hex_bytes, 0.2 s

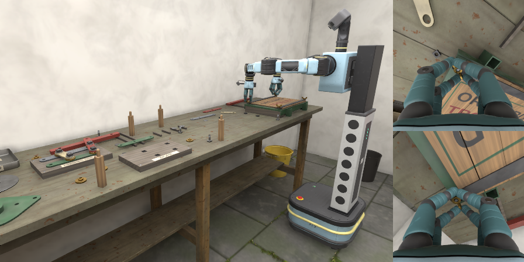R 649 351 2144, 0 100 0, -96 0 -27, 0, tips 21 -7 130, 19 3 128, -19 12 132, -19 -3 128. L 372 350 1871, 0 100 1, 31 -1 95, 0, tips 19 -2 127, 19 -13 133, -19 -2 129, -19 16 133. Base. Camera 1262, 0 30 95, 100 0 0

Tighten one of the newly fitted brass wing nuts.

8047FF7FD800800800E3D8027758258008AC8378008B183580075483E7FA7FE7FC800800800FC080183B8068007C67FA8007C580380083D7F7800800800
